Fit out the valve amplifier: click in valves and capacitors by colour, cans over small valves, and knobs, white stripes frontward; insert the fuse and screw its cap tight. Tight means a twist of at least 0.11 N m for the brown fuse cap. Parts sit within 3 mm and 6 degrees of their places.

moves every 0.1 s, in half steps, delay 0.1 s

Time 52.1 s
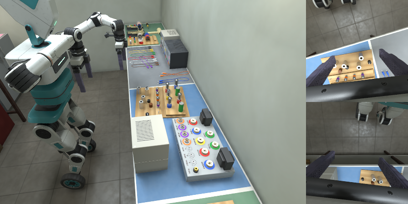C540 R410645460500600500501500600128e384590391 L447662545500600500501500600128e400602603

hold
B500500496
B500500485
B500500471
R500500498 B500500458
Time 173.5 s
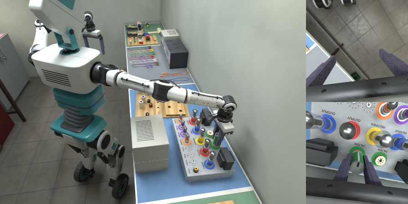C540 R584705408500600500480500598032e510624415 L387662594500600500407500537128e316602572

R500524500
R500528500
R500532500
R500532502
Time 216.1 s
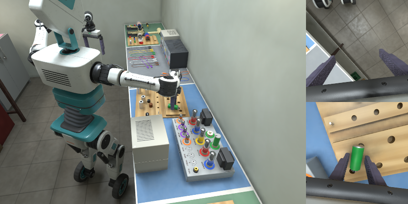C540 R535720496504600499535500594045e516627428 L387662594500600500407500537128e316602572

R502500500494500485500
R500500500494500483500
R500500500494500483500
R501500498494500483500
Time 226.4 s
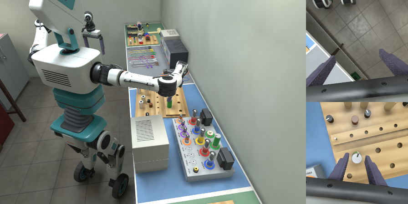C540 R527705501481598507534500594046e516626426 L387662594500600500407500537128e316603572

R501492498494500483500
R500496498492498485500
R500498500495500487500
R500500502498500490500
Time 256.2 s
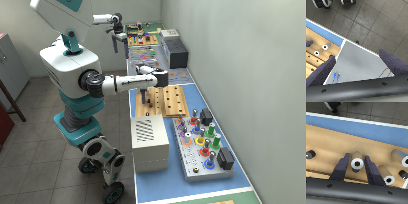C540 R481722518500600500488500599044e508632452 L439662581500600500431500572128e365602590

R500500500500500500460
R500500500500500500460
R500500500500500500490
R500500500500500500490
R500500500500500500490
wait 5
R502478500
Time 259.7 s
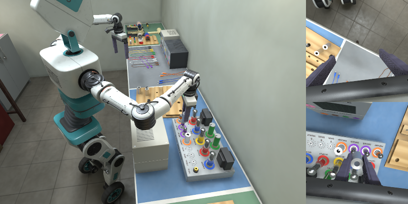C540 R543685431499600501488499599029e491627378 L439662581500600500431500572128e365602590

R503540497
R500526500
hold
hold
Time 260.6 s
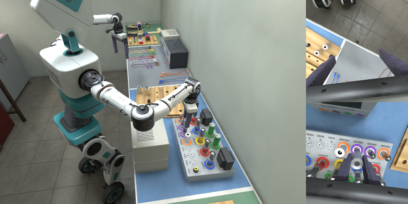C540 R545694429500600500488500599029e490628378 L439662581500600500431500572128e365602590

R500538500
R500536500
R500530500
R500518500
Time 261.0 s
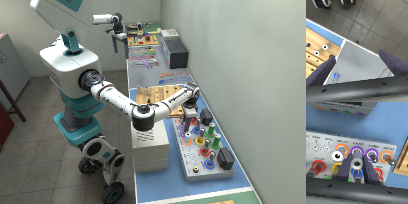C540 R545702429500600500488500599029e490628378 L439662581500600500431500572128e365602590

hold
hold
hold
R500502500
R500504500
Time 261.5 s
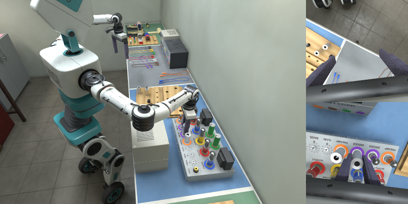C540 R545704429500600500488500599029e490628378 L439662581500600500431500572128e365602590

R500506500
R500508502
R500510500
R500512500
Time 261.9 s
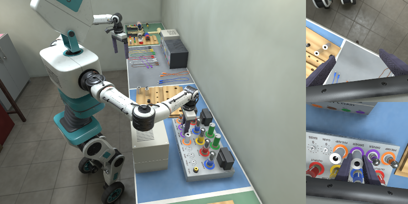C540 R545706429500600500488500599029e490628378 L439662581500600500431500572128e365602590

R500508500
hold
hold
R500510500
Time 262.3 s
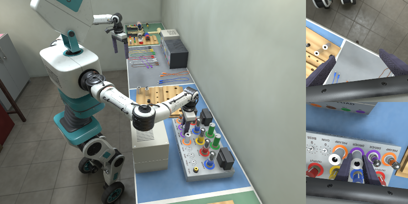C540 R545707429500600500488500599029e490628378 L439662581500600500431500572128e365602590

R500520500
R500524500
R500528500
R500530498
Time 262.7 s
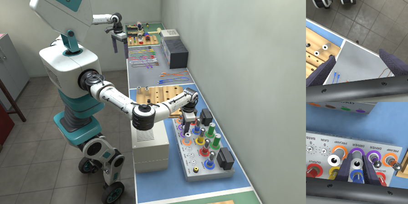C540 R545709429501600500489500599029e491628378 L439661581500600500431500572128e365602590

hold
hold
R500512500
R500498500
R500496500
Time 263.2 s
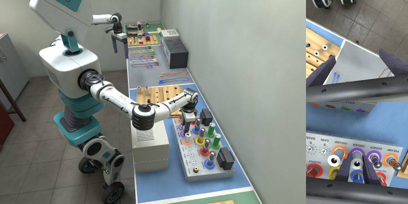C540 R545709429500600500489500599029e491628379 L439662581500600500431500572128e365603590

hold
hold
hold
R500496500500500500510
R500496500500502500508
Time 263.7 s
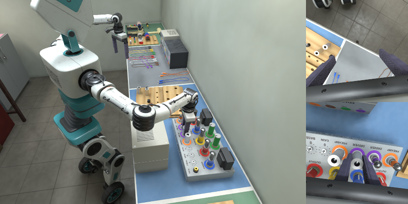C540 R545709429500600500488500599029e490628378 L439662581500600500431500572128e365602590

hold
hold
hold
hold
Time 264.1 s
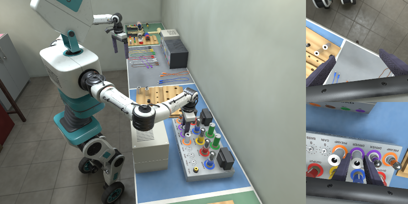C540 R545708429501600500489500599037e490628378 L439662581500600500431500572128e365602590

R498498500
R498480500
R500458500
R500440500
R497432505
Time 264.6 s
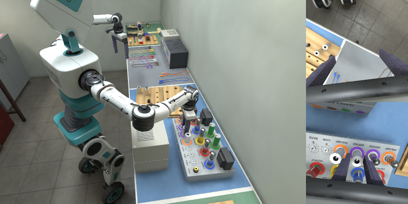C540 R545704429500600500489500599037e490628378 L439662581500600500431500572128e365602590

R490440519
R482454537
R471472560
R461486579500498502503
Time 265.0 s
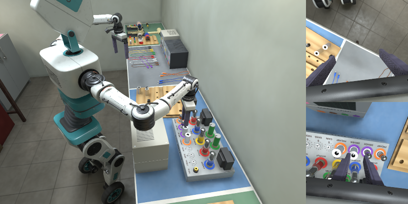C540 R543692432501600500489500599037e491627378 L439662581500600500431500572128e365602590

R454496591
R451504596500500500500
R451508596e532488550
R451508596e534484556
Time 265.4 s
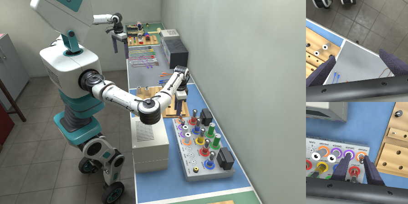C540 R534689449500600500489500599040e497626386 L439662581500600500431500572128e365602590

R451506598
R451506596502500501503
R451506596
R451508596
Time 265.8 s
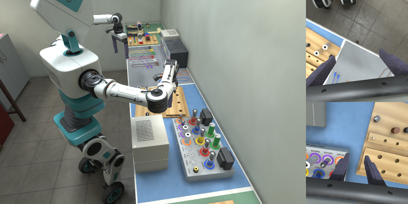C540 R522691473500600500489500599043e505624400 L439662581500600500431500572128e365602590

R451506598e525490589
R451506598e520488592
R451506596
R450508594
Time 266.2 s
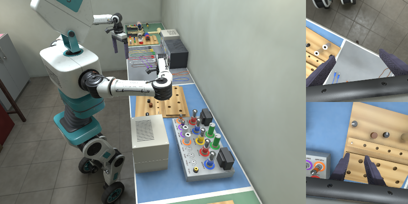C540 R511692494500600500489500599043e510622419 L439662581500600501431500572128e365602590

R451508596
R451506598
R451506598e486496600
R452510593
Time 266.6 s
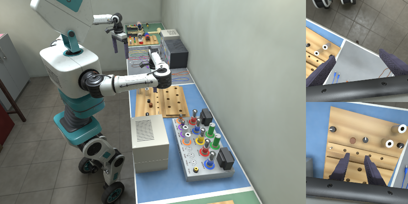C540 R500694515500600500489500599043e510622441 L439662581500600501431500572128e365602590

R456518591
R458530584
R468542565
R478550544
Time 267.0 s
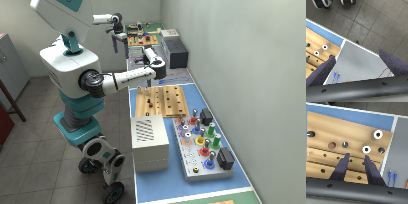C540 R491697533500600500489500599043e505624462 L439662581500600501431500572128e365602590

R489552521
R497546507
R502526500500500500500
Re500496500
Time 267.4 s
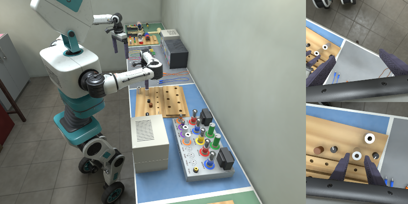C540 R487709541500600500489500599043e502630468 L439662581500600501431500572128e365602590

R500500500
hold
R500502500
R500514500
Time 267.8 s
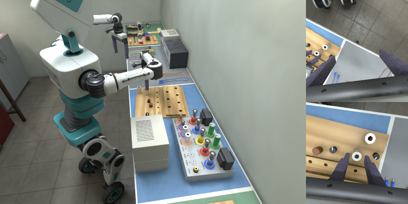C540 R487710541500600500489500599043e502630468 L439662581500600500431500572128e365603590

R500528500
R500540500
R500546500
R500542500
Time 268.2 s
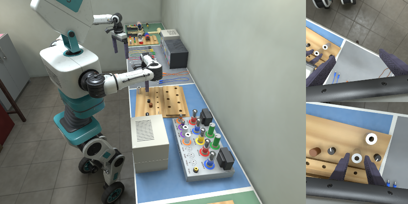C540 R487715541500600500489500599043e501633469 L439662581500600500431500572128e365603590

R500532500
R500518500
hold
hold
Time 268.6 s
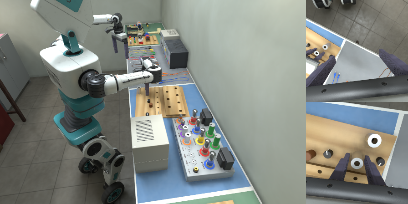C540 R487722541500600500489500599043e501637469 L439662581500600500431500572128e365603590

R500500500500500500460
R500500500500500500460
R500500500500500500460
hold
R500500500500500500470
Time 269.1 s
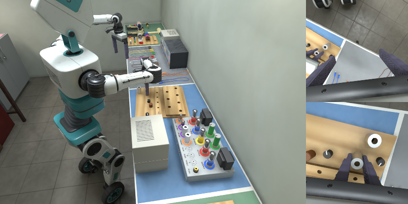C540 R487722541500600500489500599029e501637469 L439662581500600500431500572128e365603590

hold
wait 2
R502478500
R503454495
R511440479e516464474
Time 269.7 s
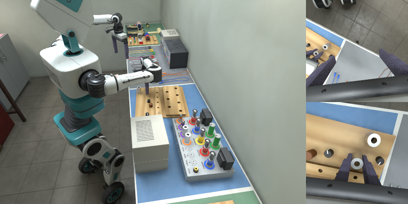C540 R487719541500600500489500599029e501636469 L439662581500600500431500572128e365603590

R521440460e524458455
R536444436
R545452420
R549460412
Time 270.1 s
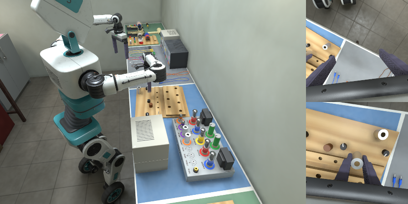C540 R493707531500600501489499599029e506628459 L439662581500600500431500572128e365603590

R550470408
R552474408e514484404
R554474407e508484402
R554474405e500486405
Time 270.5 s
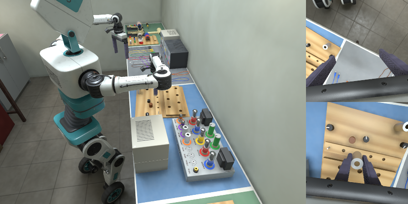C540 R505700511500600501489499599029e511625438 L439661581500600500431500572128e365603590

R552474406
R552472408
R554472407
R554474405
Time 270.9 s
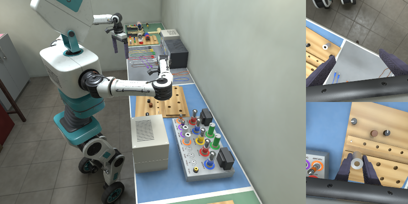C540 R516694490500600501489499599029e510623417 L439662581500600500431500572128e365603590

R552474406
R552474408
R554472407
R554474407
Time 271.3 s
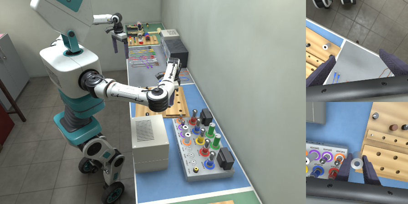C540 R528688470500600501489499599029e505624400 L439662581500600500431500572128e365602590

R552476408
R549484412
R545498420
R533518441
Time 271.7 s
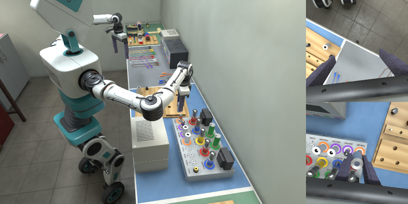C540 R538684452499600501489499599029e498625388 L439662581500600500431500572128e365602590

R522534462
R510542483
R503542495
R500526500
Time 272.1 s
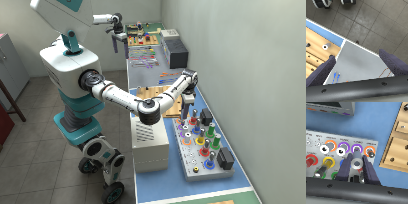C540 R543690443499600500489500599029e496626385 L439662581500600500431500572128e365602590

hold
hold
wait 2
R500512500
R500526500
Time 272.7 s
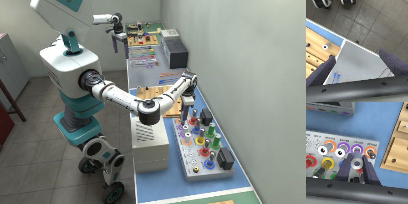C540 R543693443500600500489500599029e496627384 L439662581500600500431500572128e365602590

R502536501
R500538502
R500536500
R500530500
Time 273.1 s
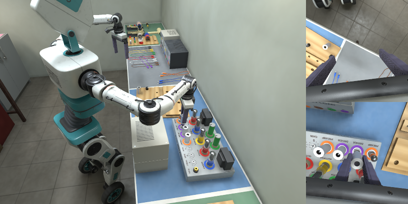C540 R543700443500600500489500599029e496628385 L439662581500600500431500572128e365602590

R500518500
hold
hold
hold
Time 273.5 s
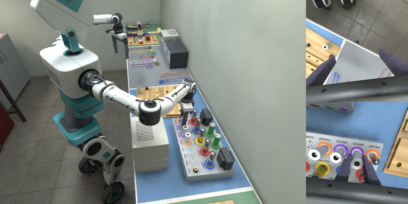C540 R543704443500600500489500599029e496628385 L439662581500600500431500572128e365602590

R500502500
R500504500
R500506500
R500508500
R500510500
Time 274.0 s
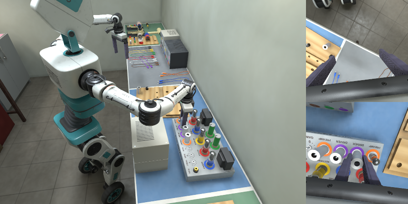C540 R543705443500600500489500599029e496628385 L439662581500600500431500572128e365602590

R500512500
hold
hold
R500500500
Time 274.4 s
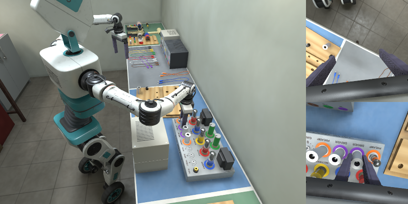C540 R543707443500600500489500599029e496629385 L439662581500600500431500572128e365602590

hold
R500502500
R500510500
R500520500
R500524500e500496502
R500528498e502496501
